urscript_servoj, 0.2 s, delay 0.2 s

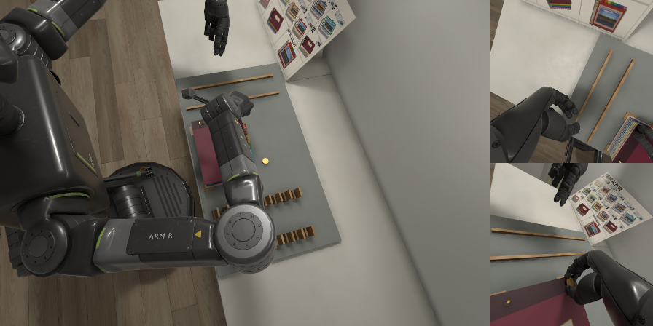R joints 112 27 -111 110 66 -47 59, 485 5 880, 0 1 -100, 79 61 1, 9, tips 10 35 124, 23 57 124, 5 61 125, -10 42 56, -22 42 51. L joints 94 42 -74 79 96 -103 91, 519 201 947, -44 -59 -67, -42 -53 74, 15, tips 15 -32 125, 24 -62 126, 6 -62 126, -10 -41 66, -21 -40 59. Torso joints 216. Base. Camera 292 -346 1592, 22 25 -94, 90 -42 9
servoj([1.9574, 0.4672, -1.9389, 1.9170, 1.1485, -0.8280, 1.0222]) # right
rq_move(231) # right
set_thumb([0.010, 0.035, 0.124]) # right
set_index([0.023, 0.057, 0.124]) # right
set_middle([0.005, 0.061, 0.125]) # right
set_ring([-0.010, 0.042, 0.056]) # right
set_little([-0.022, 0.042, 0.051]) # right
servoj([1.6474, 0.7328, -1.2890, 1.3855, 1.6820, -1.7990, 1.5944]) # left
rq_move(215) # left
set_thumb([0.015, -0.032, 0.125]) # left
set_index([0.024, -0.062, 0.126]) # left
set_middle([0.006, -0.062, 0.126]) # left
set_ring([-0.010, -0.041, 0.066]) # left
set_little([-0.021, -0.040, 0.059]) # left
set_torso([0.216])
set_base([0.000, 0.000, 0.0000])

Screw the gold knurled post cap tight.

servoj([1.9617, 0.4658, -1.9401, 1.9029, 1.1778, -0.8231, 0.9843]) # right
rq_move(255) # right
set_thumb([0.011, 0.036, 0.124]) # right
set_index([0.024, 0.057, 0.124]) # right
set_middle([0.005, 0.060, 0.125]) # right
set_ring([-0.010, 0.043, 0.056]) # right
set_little([-0.021, 0.042, 0.051]) # right
servoj([1.6474, 0.7321, -1.2893, 1.3843, 1.6818, -1.7991, 1.5941]) # left
rq_move(217) # left
set_index([0.024, -0.061, 0.126]) # left
set_middle([0.006, -0.061, 0.126]) # left
set_ring([-0.010, -0.041, 0.065]) # left
set_little([-0.022, -0.040, 0.058]) # left
set_base([0.000, 0.000, -0.0002])
